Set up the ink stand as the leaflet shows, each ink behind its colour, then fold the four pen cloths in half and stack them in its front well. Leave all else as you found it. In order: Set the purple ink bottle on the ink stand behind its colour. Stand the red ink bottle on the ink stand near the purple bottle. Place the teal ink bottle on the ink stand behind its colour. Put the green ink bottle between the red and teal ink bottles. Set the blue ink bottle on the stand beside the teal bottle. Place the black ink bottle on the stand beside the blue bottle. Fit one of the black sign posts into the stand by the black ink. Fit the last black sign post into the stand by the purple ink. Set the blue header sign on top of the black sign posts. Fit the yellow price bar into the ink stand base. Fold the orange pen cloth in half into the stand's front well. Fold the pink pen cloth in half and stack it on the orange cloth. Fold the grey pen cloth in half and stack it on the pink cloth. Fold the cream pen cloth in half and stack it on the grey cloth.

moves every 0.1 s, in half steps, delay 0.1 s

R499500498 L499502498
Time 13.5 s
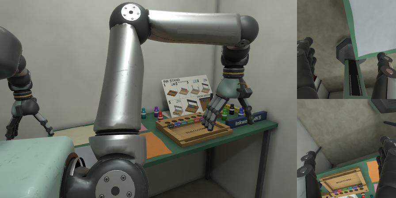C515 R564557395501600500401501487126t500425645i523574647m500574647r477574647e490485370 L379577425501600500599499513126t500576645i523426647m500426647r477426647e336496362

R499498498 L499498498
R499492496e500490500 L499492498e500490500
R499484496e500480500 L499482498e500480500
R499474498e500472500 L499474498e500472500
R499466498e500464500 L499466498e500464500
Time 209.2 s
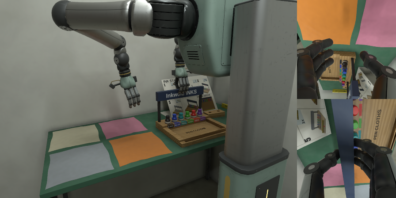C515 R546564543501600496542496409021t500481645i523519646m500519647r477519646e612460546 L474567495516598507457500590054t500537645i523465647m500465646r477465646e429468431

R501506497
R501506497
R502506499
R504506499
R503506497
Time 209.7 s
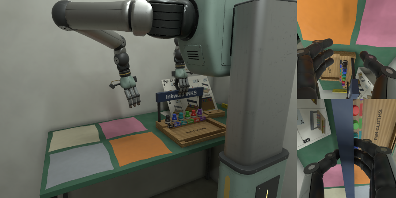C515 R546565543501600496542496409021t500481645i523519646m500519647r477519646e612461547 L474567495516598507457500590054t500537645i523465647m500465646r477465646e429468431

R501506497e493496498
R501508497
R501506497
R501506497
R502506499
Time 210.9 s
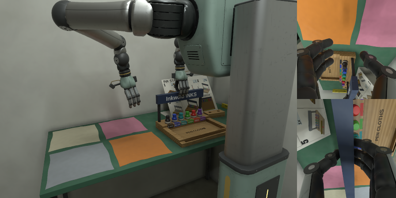C515 R546568543501600496542496409021t500481645i523519646m500519647r477519646e611463547 L474567495516598507457500590054t500537645i523465647m500465646r477465646e429468431

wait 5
R501502497t500515495m500490497r500492498
Rt500507498i500496499m500495499r500496499
Rt500499500i500501500m500500501r500501500
Rm500501500
Ri500501500r500501500
Rt500499500i500501500m500501500r500501500
Rt500498500i500502500m500502500r500502500
Rt500494500i500506500m500506500r500506500
Rt500490499i500509500m500509499r500509500
Rt500491500
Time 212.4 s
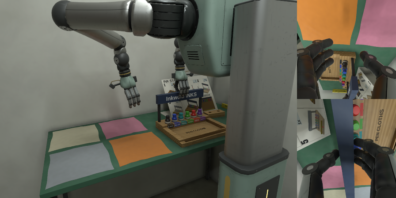C515 R546568543501600496542496409030t500476645i523524647m500523647r477524647e611463547 L474567495516598507457500590054t500537645i523465647m500465646r477465646e429468431

hold
Rt500497500i500502500
hold
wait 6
R504496499
R504492499
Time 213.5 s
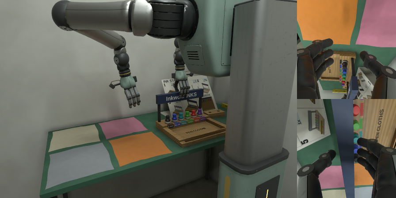C515 R546568543501600496542496409044t500468645i523530647m500530647r477530647e611463547 L474567495516598507457500590054t500537645i523465647m500465646r477465646e429468431

R502484499
R501478497
R501470497
R502466499
R502470499
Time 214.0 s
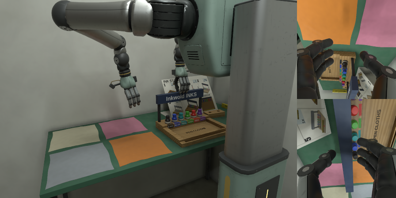C515 R546562543501600496542496409044t500468645i523530647m500530647r477530647e612460546 L474567495516598507457500590054t500537645i523465647m500465646r477465646e429468431

R502474499
R502480499
R502488499
R502494499
hold
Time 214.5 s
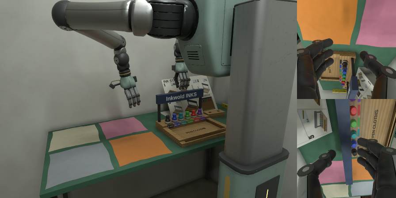C515 R546556543501600496542496409044t500468645i523530647m500530647r477530647e614456546 L474567495516598507457500590054t500537645i523465647m500465646r477465646e429468431

hold
R513502502500504500500t500501500i500499500m500499500r500499500
R528502507500508500500t500504500i500496500m500496500r500496500
R544502516502512499500t500505500i500495500m500495500r500495500
R557500522504518499500t500505500i500495500m500495500r500495500
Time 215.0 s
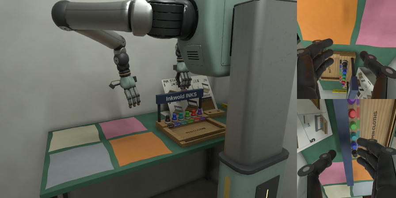C515 R550556544501600496538496408041t500470645i523528647m500528646r477528647e616456546 L474567495516598507457500590054t500537645i523465647m500465646r477465646e429468431

R569500526503522497500i500499500m500499500r500499500e558496496
R576502528501524497500t500508498i500496499m500496499r500496499e566496493
R578502527502526499500t500501500i500499500m500499500r500499500e573500491
R578500529504526499500t500507498i500496499m500496499r500496499
R579500531503526497500t500498501i500500501m500500501r500500501
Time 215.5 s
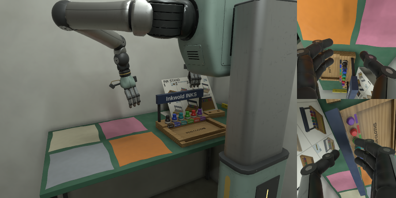C515 R570556553502600498517498401030t500476644i523524646m500524646r477524646e634456544 L474567495516598507457500590054t500537645i523465647m500465646r477465646e429468431

R579502531503526497500
R579502531504526499500
R578500529506526498500
R578500529505526496500e551500477
R578502529503526497500
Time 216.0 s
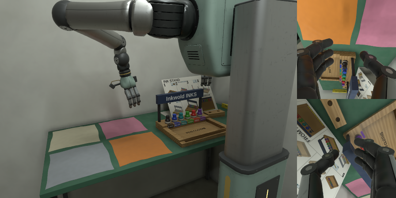C515 R592555562503600501491501400031t500475645i523524647m500524647r477524647e652459539 L474567495516598507457500590054t500537645i523465647m500465646r477465646e429468431

R574504529504526499500
R571510527504528499500
R566516525504528499500
R559522521503528497500
R554526521505528496500
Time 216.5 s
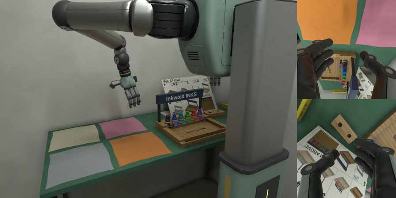C515 R611558569505600502466504406032t500475645i523524647m500524647r477524647e666462533 L474567495516598507457500590054t500537645i523465647m500465646r477465646e429468431

R552528520506530498500
R554526519504530499500e517512489
R554526521504528499500e514508491
R554528521504528499500
R554528519504528499500
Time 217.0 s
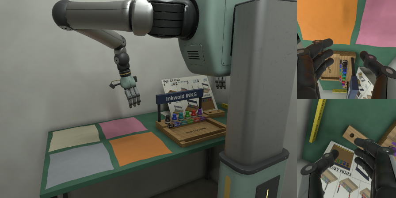C515 R627565576508600504441508419032t500475645i523524647m500524647r477524647e671466530 L474567495516598507457500590054t500537645i523465647m500465646r477465646e429468431

R554526519506528498500
R554526521506530498500
R554528519504530499500
R552530520504528499500
R550542520504524499500
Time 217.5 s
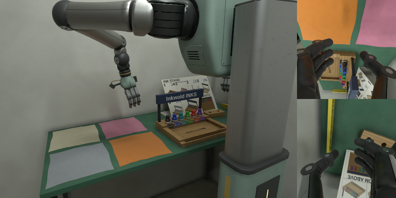C515 R641573582510599504421511439032t500475645i523524647m500524647r477524647e675470527 L474567495516598507457500590054t500537645i523465647m500465646r477465646e429468431

R547554519504520499500e501530502
R545564518502516499500e497538503 Le501502502
R542568517503514501500
R533560514503512501500
R527548510502510499500e491524503
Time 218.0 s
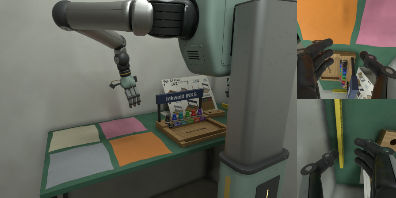C515 R654589588511599504412512454032t500475645i523524647m500524647r477524647e674478528 L474567495516598507457500590054t500537645i523465647m500465646r477465646e429468431

R520534508502508499500e494524502
R514524503503506501500e498514501
R507510502
hold
hold
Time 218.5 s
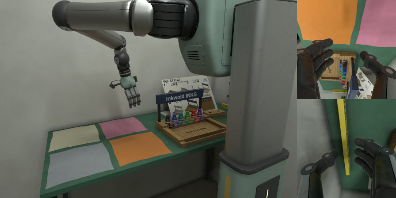C515 R658596590511599505410512459032t500475645i523524647m500524647r477524647e673483529 L474567495516598507457500590054t500537645i523465647m500465646r477465646e429468431

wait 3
R497502497
hold
hold
R499500498
hold
hold
R501504497
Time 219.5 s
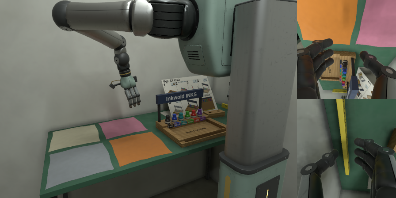C515 R658596589511599505410512459032t500475645i523524647m500524647r477524647e673483529 L474567495516598507457500590054t500537645i523465647m500465646r477465646e429468431

R502510499
R504512499
R504512499
R502512499
R502510499
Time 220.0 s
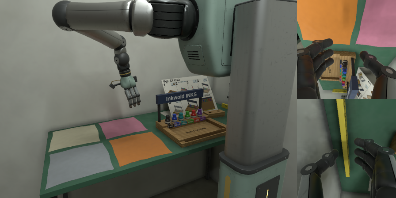C515 R658598590511599505410512459032t500475645i523524647m500524647r477524647e672484530 L474567495516598507457500590054t500537645i523465647m500465646r477465646e429468431

R504510499501500497500
R504512499
R502512499
R502512499
R502510499
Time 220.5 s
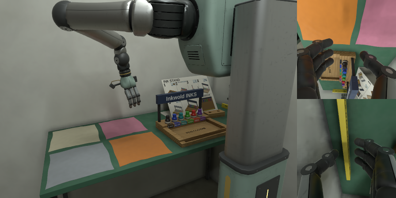C515 R659601590512599505410513459032t500475645i523524647m500524647r477524647e671485530 L474567495516598507457500590054t500537645i523465647m500465646r477465646e429468431

R502510499
R502512499
R504512499
R504512499
R502512499
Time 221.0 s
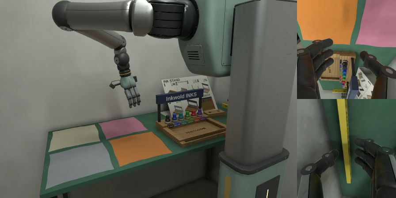C515 R660604590512599505410513459032t500475645i523524647m500524647r477524647e670487531 L474567495516598507457500590054t500537645i523465647m500465646r477465646e429468431

R501512497
R501510497
R502510499
R502512499
R501512497
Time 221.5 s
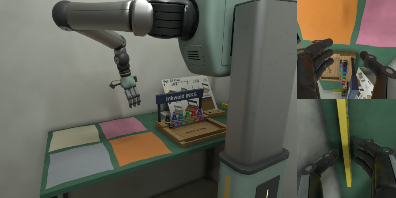C515 R660607590512599505410513459032t500475645i523524647m500524647r477524647e668488532 L474567495516598507457500590054t500537645i523465647m500465646r477465646e429468431

R499512498502500499500
R500512500
R502512499
R501512497
R501510497
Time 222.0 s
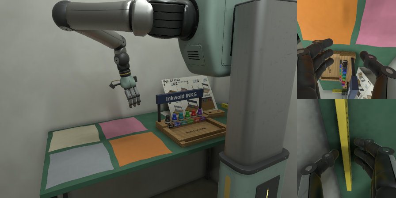C515 R661611591513599506410514459032t500475645i523524647m500524647r477524647e667490532 L474567495516598507457500590054t500537645i523465647m500465646r477465646e429468431

hold
R499500498
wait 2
R502500499t500503500i500496500m500496500r500496500
Rt500505500i500494500m500494500r500494500
Rt500505500i500494500r500494500
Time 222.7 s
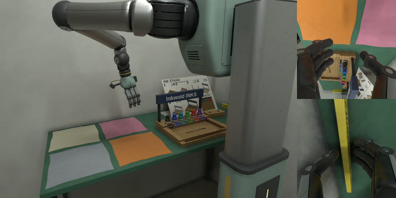C515 R661611591513599506410514459031t500475645i523524647m500523647r477524647e667491532 L474567495516598507457500590054t500537645i523465647m500465646r477465646e429468431

Rt500505500i500494500m500494500r500494500
Rt500505500i500494500m500494500r500494500
Rt500505500i500494500m500494500r500494500
Rt500505500i500494500m500494500r500493500
Rt500505500i500493500m500494500r500493500
